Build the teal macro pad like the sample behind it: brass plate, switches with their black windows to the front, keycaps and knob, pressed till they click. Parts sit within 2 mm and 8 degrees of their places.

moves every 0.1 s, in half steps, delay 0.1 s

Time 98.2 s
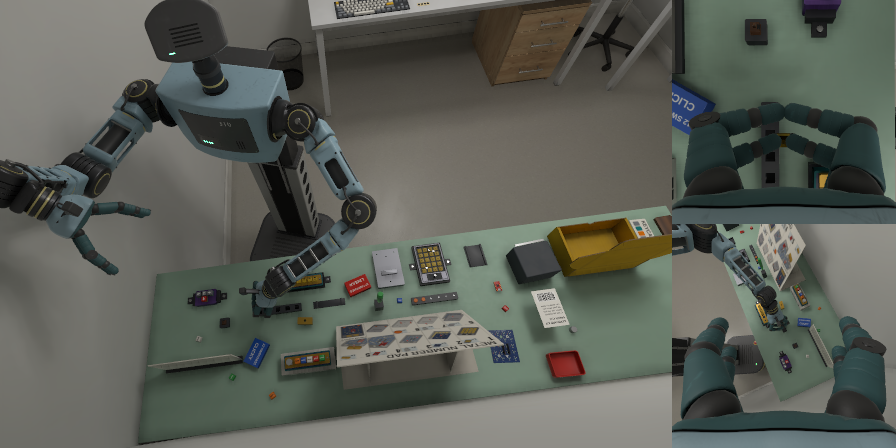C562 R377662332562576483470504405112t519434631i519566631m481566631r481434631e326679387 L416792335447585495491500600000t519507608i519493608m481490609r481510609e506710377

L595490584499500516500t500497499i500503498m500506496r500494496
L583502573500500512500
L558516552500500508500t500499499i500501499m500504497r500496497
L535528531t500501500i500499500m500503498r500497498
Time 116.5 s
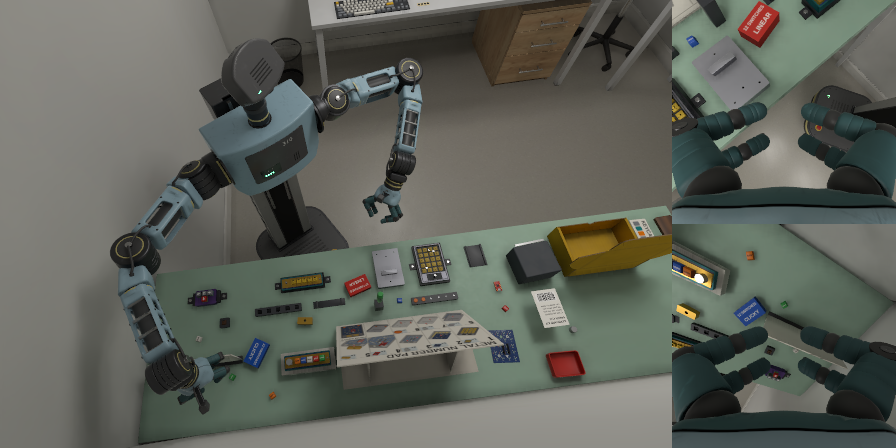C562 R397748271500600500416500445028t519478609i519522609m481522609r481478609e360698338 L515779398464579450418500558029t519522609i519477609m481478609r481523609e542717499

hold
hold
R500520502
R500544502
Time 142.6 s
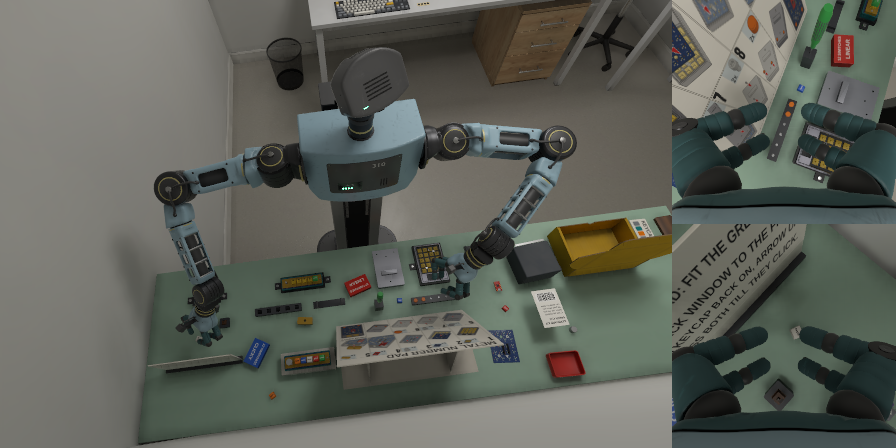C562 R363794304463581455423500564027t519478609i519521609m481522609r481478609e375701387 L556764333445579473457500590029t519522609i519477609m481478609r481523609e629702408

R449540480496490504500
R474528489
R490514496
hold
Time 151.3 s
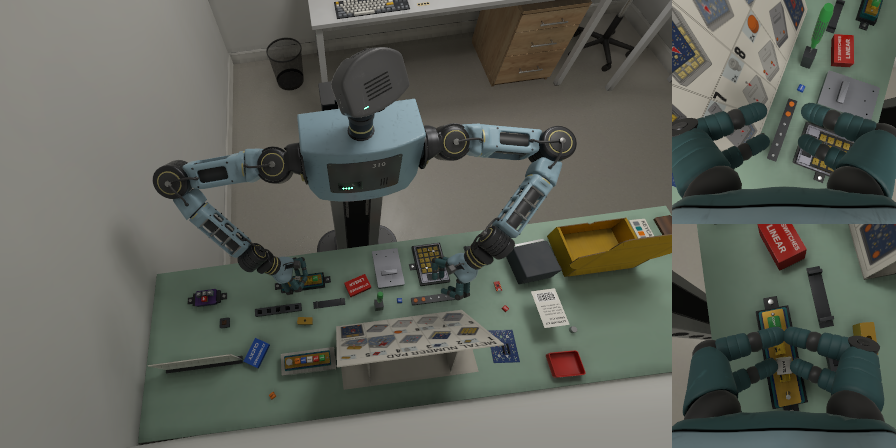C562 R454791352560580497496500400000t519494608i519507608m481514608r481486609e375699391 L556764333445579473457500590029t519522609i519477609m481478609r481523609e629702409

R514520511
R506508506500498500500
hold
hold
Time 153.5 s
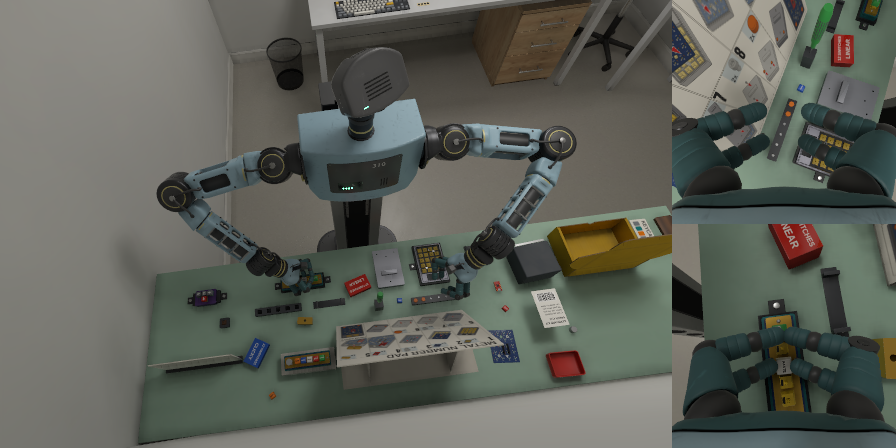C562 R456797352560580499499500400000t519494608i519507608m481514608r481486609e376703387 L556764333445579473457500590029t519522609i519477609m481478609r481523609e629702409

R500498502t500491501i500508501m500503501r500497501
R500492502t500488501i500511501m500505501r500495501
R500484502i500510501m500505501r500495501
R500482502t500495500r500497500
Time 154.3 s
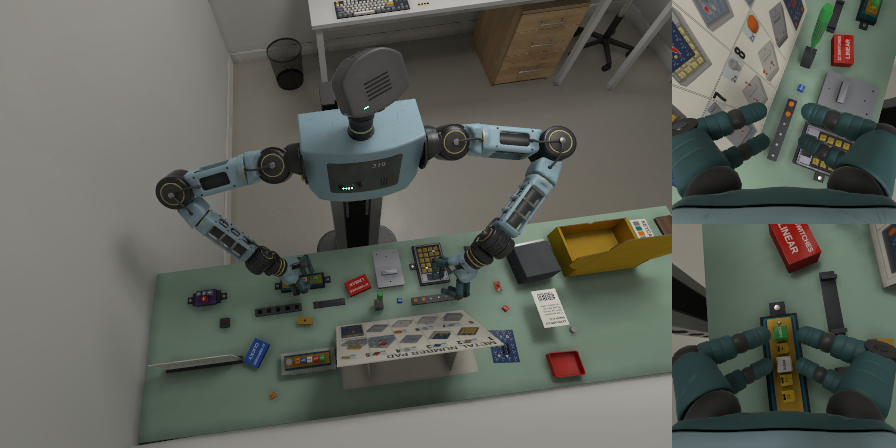C562 R456794352560580499499500400022t519481609i519519609m481520609r481481609e375702388 L556764333445579473457500590029t519522609i519477609m481478609r481523609e629702409

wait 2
Rt500505500i500495500m500495500r500505500
hold
Rt500505500i500495500m500495500r500505500
Rt500505500i500495500m500495500r500505500
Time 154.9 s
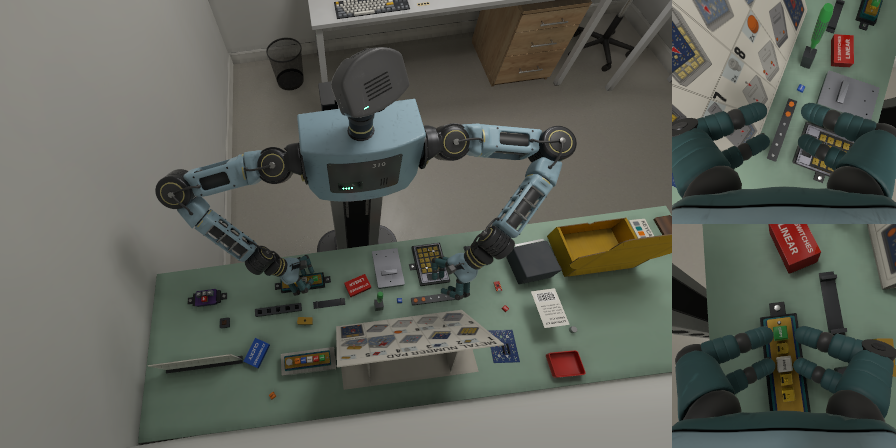C562 R456794352560580499499500400013t519486609i519515609m481515609r481485609e375702388 L556764333445579473457500590029t519522609i519477609m481478609r481523609e629702409

Rt500505500i500495500m500495500r500505500
Rt500505500i500495500m500495500r500505500
Rt500505500i500495500m500495500r500505500
Rt500505500i500495500m500495500r500505500
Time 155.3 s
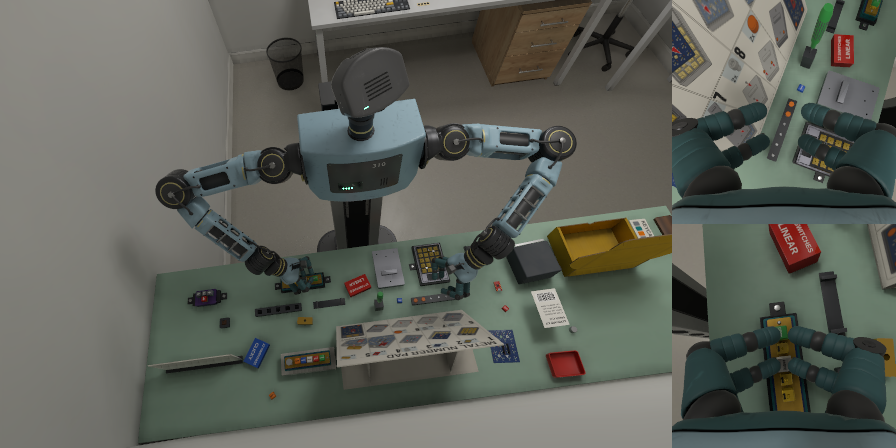C562 R456794352560580499499500400003t519491609i519510609m481510609r481490609e375702388 L556764333445579473457500590029t519522609i519477609m481478609r481523609e629702409

R500502500t500504500i500495500m500495500r500505500
R502506500t500501499i500498499m500498499r500501499
R502510502t500502498i500496497m500497498r500503498
R504512502
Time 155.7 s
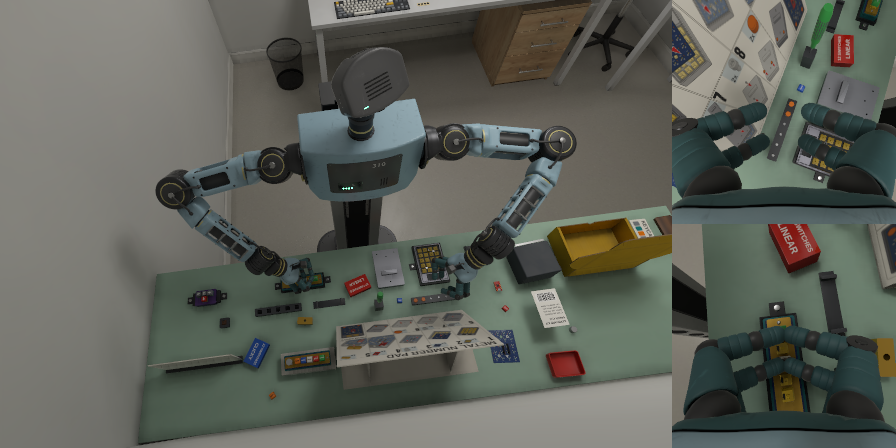C562 R456795352560580499499500400000t519494609i519507610m481507609r481493609e375702388 L556764333445579473457500590029t519522609i519477609m481478609r481523609e629702409

R504516502
R506518502i500497498
R506520502
R506524502m500499501r500501501
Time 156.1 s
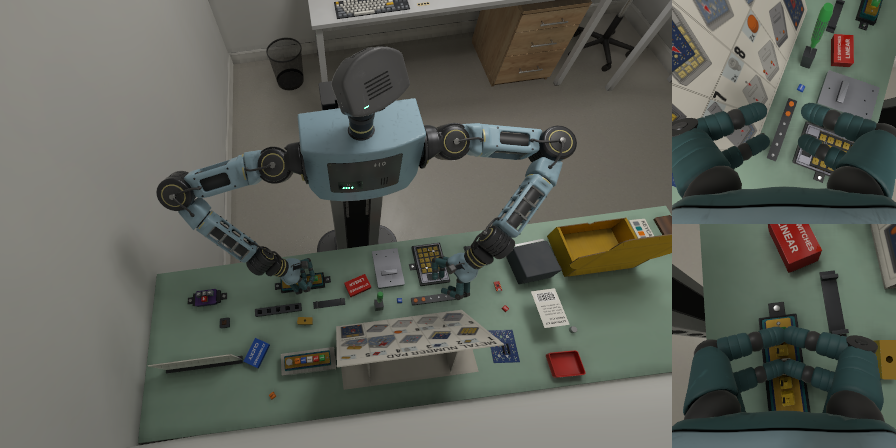C562 R457796352560580499499499400000t519494609i519507609m481506606r481494606e376703387 L556764333445579473457500590029t519522609i519477609m481478609r481523609e629702408

R506526502
R506530502i500498498
R506530502m500499503
Rm500500504r500500504
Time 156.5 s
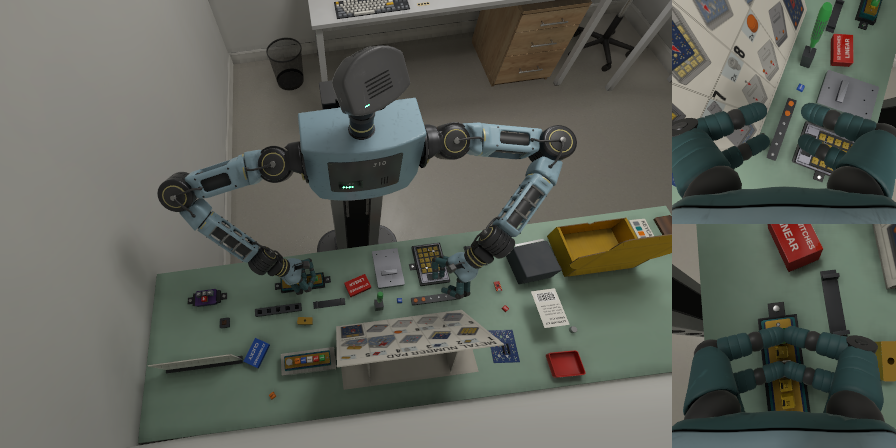C562 R457797352558581498499499400000t519494609i519507609m481506602r481495602e376704386 L556764334444579473457500590029t519522609i519477609m481478609r481523609e629702408

Rt500501499m500501505r500499505
R494502500502500496500
Rm500502506r500498506
hold
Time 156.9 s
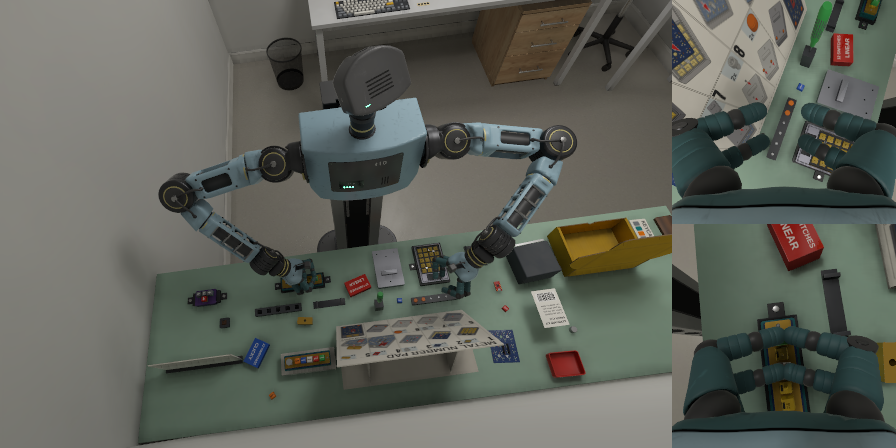C562 R457796352558582499498499400000t519494609i519507609m481506603r481494603e376703386 L556765334444579473457500590029t519522609i519477609m481478609r481523609e629702408

hold
hold
Rt500501499m500502503r500498503
R498500504500500496500t500499500i500500499m500504504r500497504 L498500500
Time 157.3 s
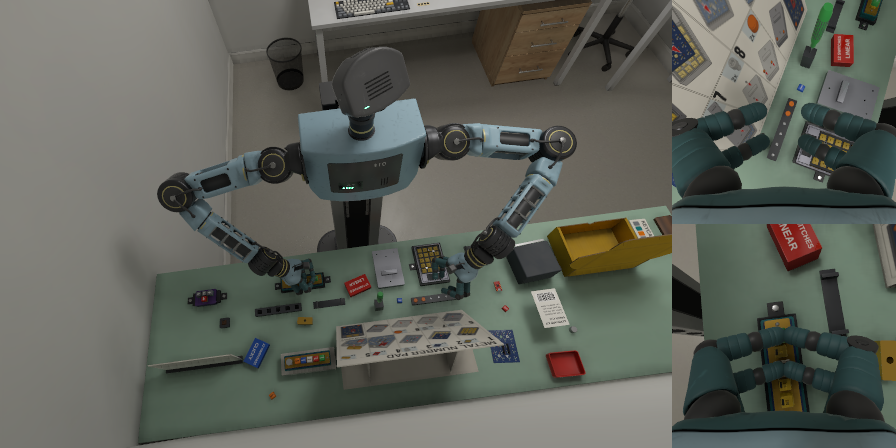C562 R457796352558581499498500400000t519494609i519507609m481506604r481494604e376703386 L556764333444579473457500590029t519522609i519477609m481478609r481523609e629702409

R498482504t500493501i500506500m500510505r500490505
R492468490500508496500t500486501i500513501m500517505r500483505
R482456457500522498500t500485500i500515500m500517503r500483503
R471458425500540500500i500511500m500511501r500489501
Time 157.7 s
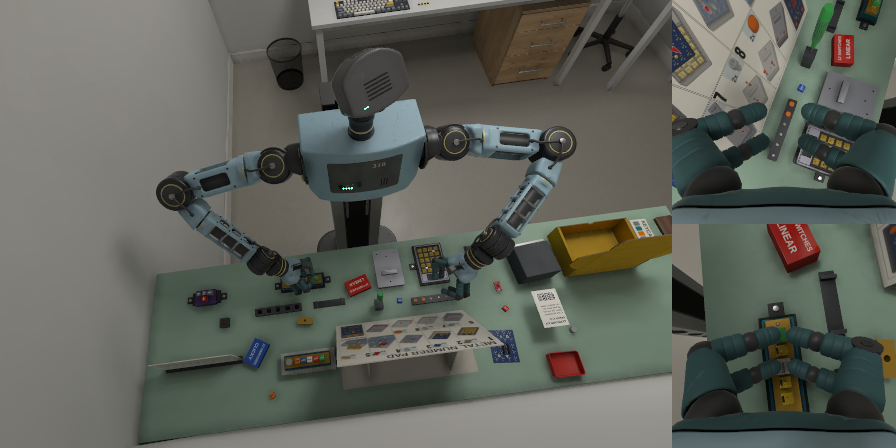C562 R456793351559580498496500400014t519484610i519514609m481517609r481483609e375701389 L556765333445579474457500590029t519522609i519477609m481478609r481523609e629702408

R460464398500556502500m500504500r500496500
R454474384502566504500t500499500i500502500
R452480380502574506500
R454484384502576506500m500499500r500501500
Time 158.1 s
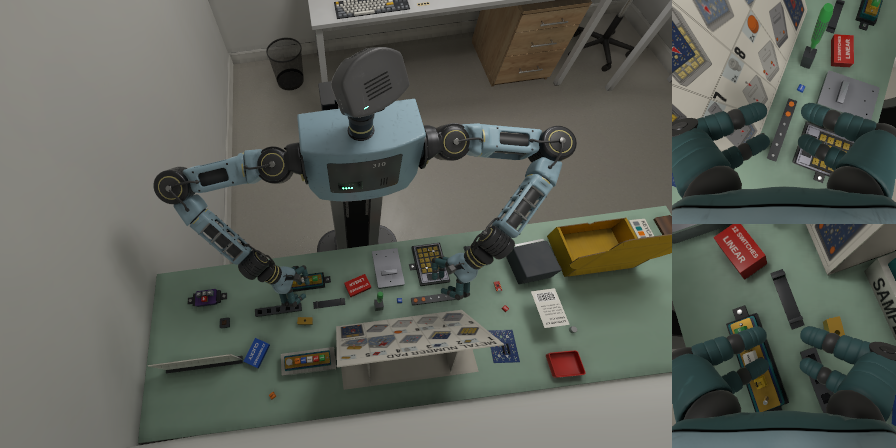C562 R449787332553582479462501408029t519477609i519522609m481524609r481476609e375700389 L556764333445579473457500590029t519522609i519477609m481478609r481523609e629702408

R456484388502578506500
R458484392502578504500m500499500
R460484394502578504500t500501500m500499500r500501500
R462486397502578504500i500499500m500498500r500501500
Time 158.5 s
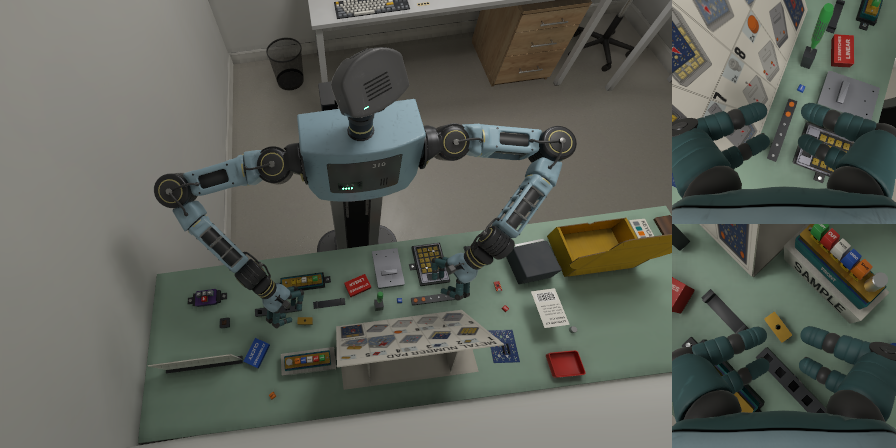C562 R443785315540584463431501428029t519477609i519522609m481523609r481477609e376702385 L556764333445579473457500590029t519522609i519477609m481478609r481523609e629702409

R462486397502578504500m500499500r500501500
R462486397502580504500
R462486397504580504500e527520431
R462486395504580504500
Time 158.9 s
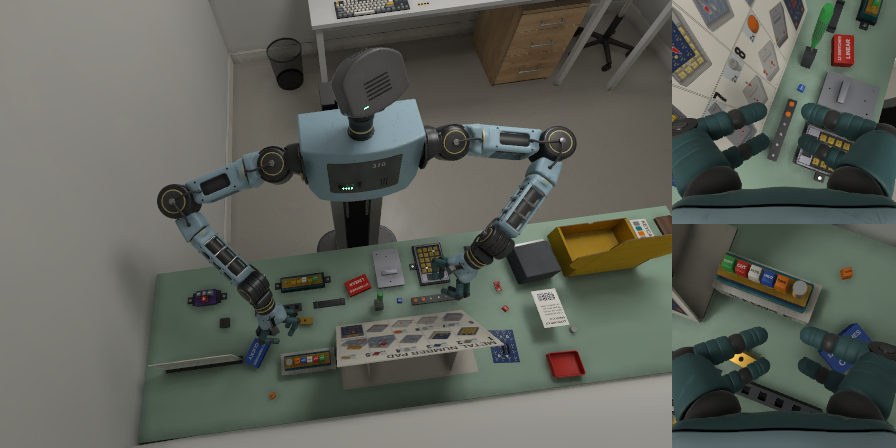C562 R436783298520585452407501464027t519478609i519522609m481522609r481478609e379705376 L556764333445579473457500590029t519522609i519477609m481478609r481523609e629702409

R460486394504578502500
R460488392504578502500
R460490388504578502500
R460506386504578500500
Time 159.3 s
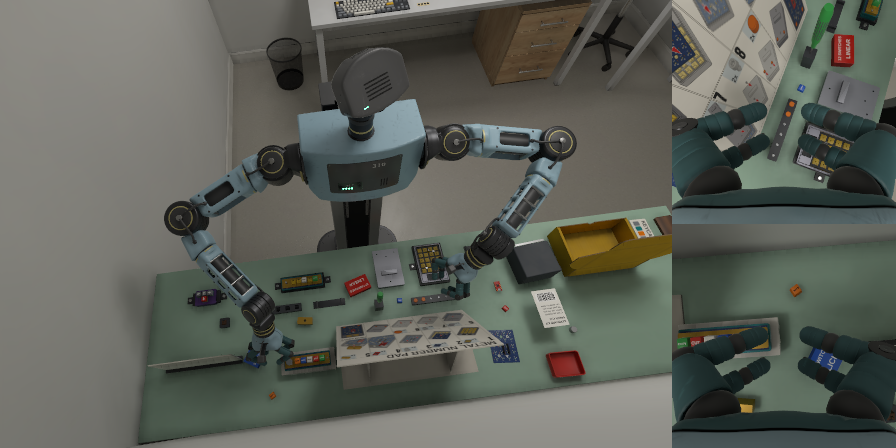C562 R428782278495587452401501512027t519478609i519521609m481522609r481478609e386709363 L556764333445579473457500590029t519522609i519477609m481478609r481523609e629702409

R460528386504578500500
R466556403504574500500
R475580429504564500500
R486588457502550500500
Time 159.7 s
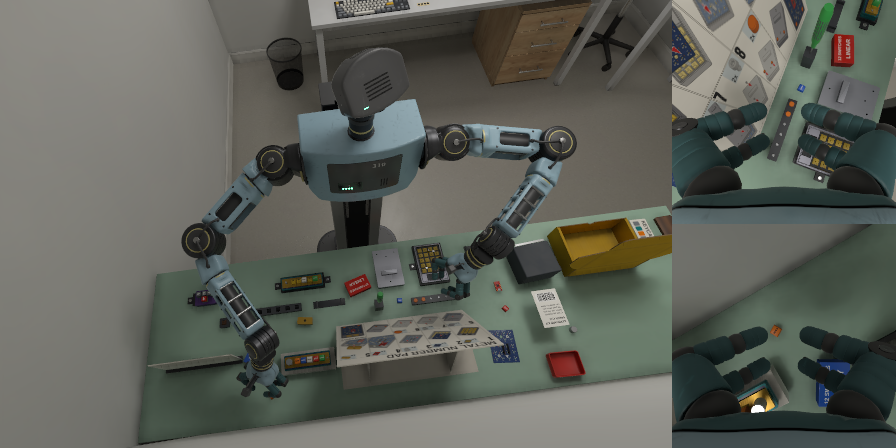C562 R422787263479589459412501548027t519478609i519521609m481522609r481478609e401716348 L556764333445579473457500590029t519522609i519477609m481478609r481523609e629702409

R493582482500534500500
R496562496500520502500
R498538502
hold
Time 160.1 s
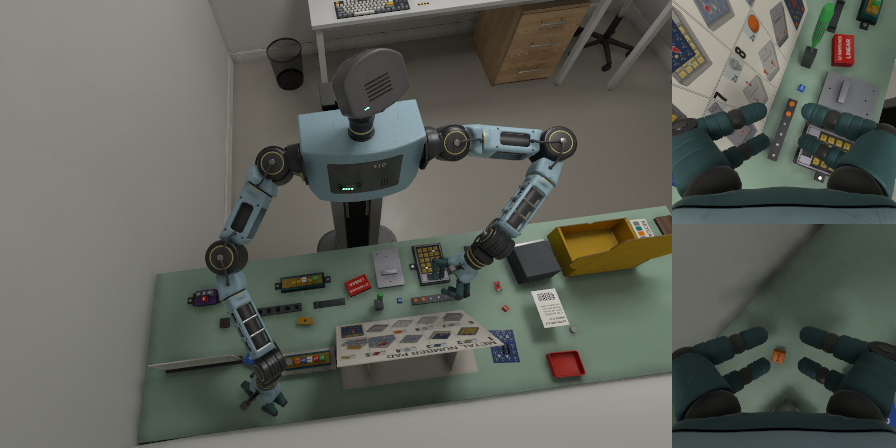C562 R421799259471589465423500564027t519478609i519521609m481522609r481478609e411721344 L556764333445579473457500590029t519522609i519477609m481478609r481523609e629702409

hold
hold
hold
hold
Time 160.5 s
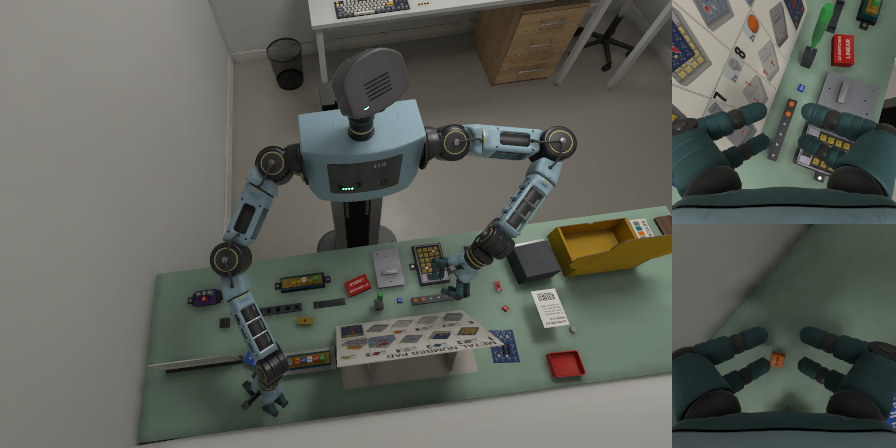C562 R421801259471589465423500564027t519478609i519521609m481522609r481478609e411722344 L556765333445579473457500590029t519522609i519477609m481478609r481523609e629702409

hold
R506498496
R512500492
R512506492498498498500
R508514496
R502522500
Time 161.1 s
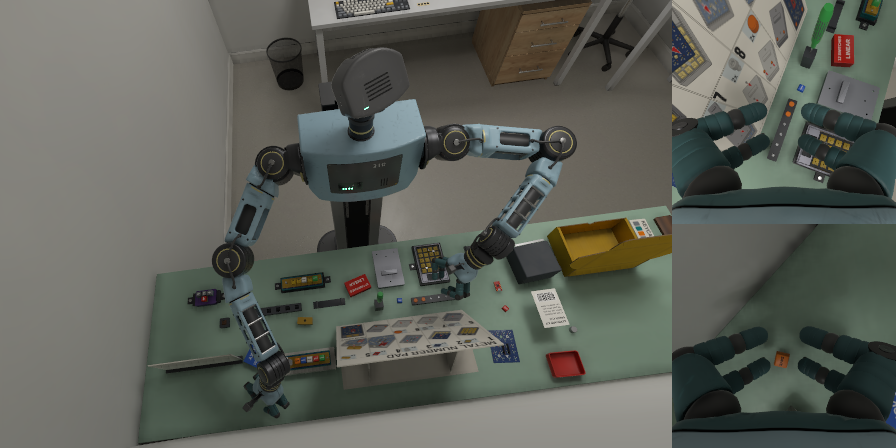C562 R422801258471589465423500564027t519478609i519521609m481522609r481478609e413722343 L556765333445579473457500590029t519522609i519477609m481478609r481523609e629702409

R500524502500500500500
R498520502
R500514502
hold
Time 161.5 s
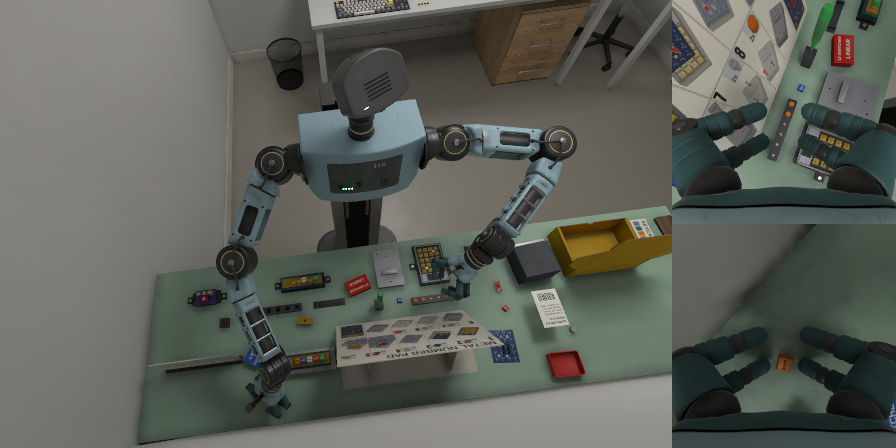C562 R422805257471589465423500564027t519478609i519521609m481522609r481478609e416724343 L556765333445579473457500590029t519522609i519477609m481478609r481523609e629702409

hold
hold
hold
Rt500505500i500495500m500495500r500505500
hold
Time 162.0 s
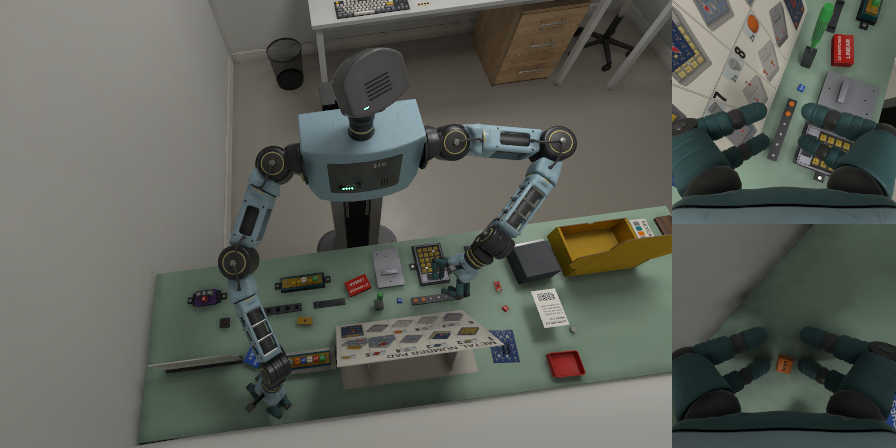C562 R422806257471589465423500564022t519481609i519519609m481520609r481480609e416724343 L556765333445579473457500590029t519522609i519477609m481478609r481523609e629702409

Rt500505500i500495500m500495500r500505500
Rt500505500i500495500m500495500r500505500
Rt500505500i500495500m500496500r500505500
Rt500505500i500495500m500496501r500505501
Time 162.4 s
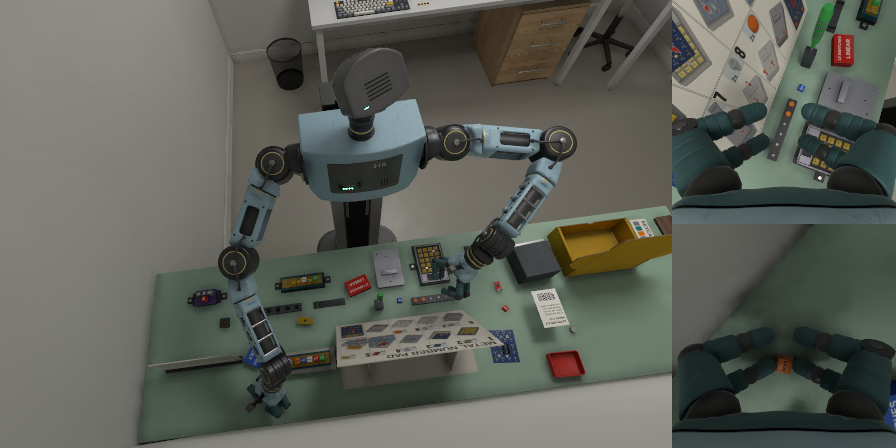C562 R422806257471589465423500564010t519487609i519514609m481515609r481486609e416724343 L556765333445579473457500590029t519522609i519477609m481478609r481523609e629702409

Rt500505500i500495500m500501501r500499501
Rt500505500i500495500
Rt500505500i500495500m500501500
Rt500505500i500495500r500499500
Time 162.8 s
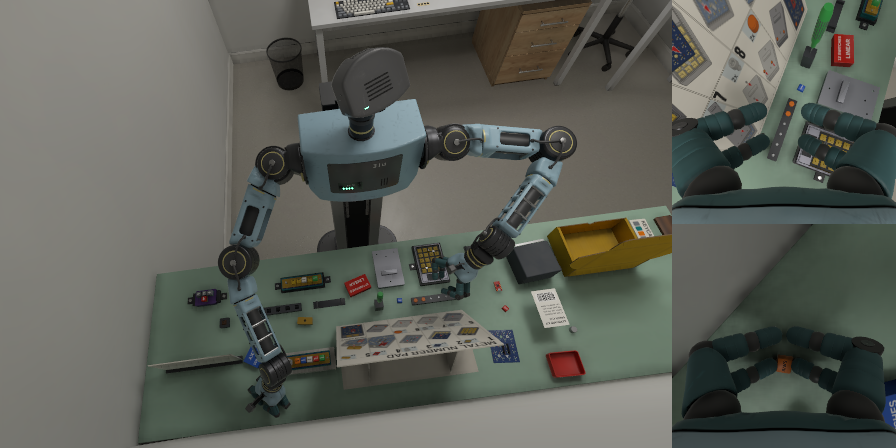C562 R422806257471589465423500564000t519493609i519508609m481515609r481485609e416724343 L556765333445579473457500590029t519522609i519477609m481478609r481523609e629702409

Rt500500499i500500499m500499500r500501500
Rt500500499i500498498m500497499r500503499
Ri500499498
Rt500502498i500496497m500495497r500505497
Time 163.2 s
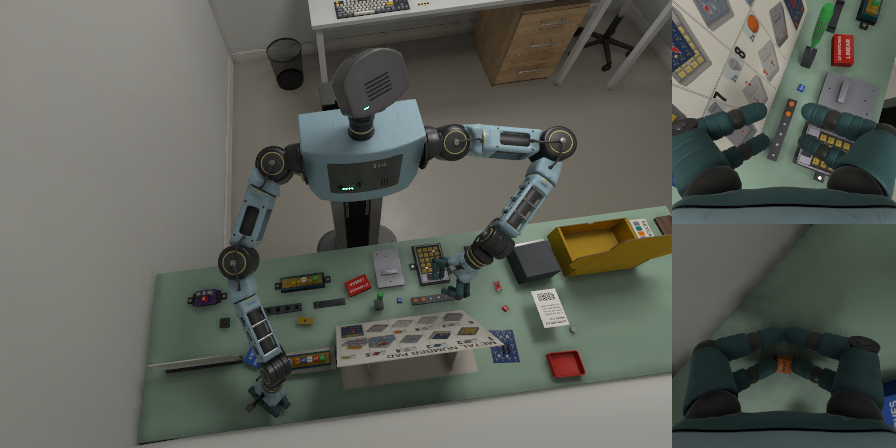C562 R422806257471589465423500564000t519493609i519507608m481514608r481486609e416724343 L556765333445579473457500590029t519522609i519477609m481478609r481523609e629702409

Rt500504497i500494496m500493496r500507496
Rt500502498i500497497m500495497r500505497
Rt500500501i500501500m500499500r500501500
Ri500501500
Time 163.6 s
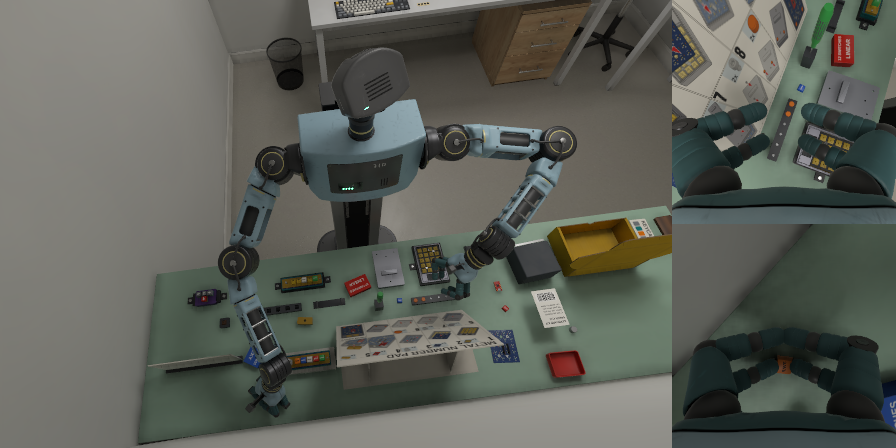C562 R422806257471589465423500564000t519494609i519507608m481514608r481486608e416724343 L556764333445579473457500590029t519522609i519477609m481478609r481523609e629702409

R500496502t500499500
R500480504500496500500t500500499
R500456506500490500500t500502498i500496498m500496497r500504497
R499424516500474500500t500504497i500494496m500493495r500507495
R503404530500456500500m500493496r500507496
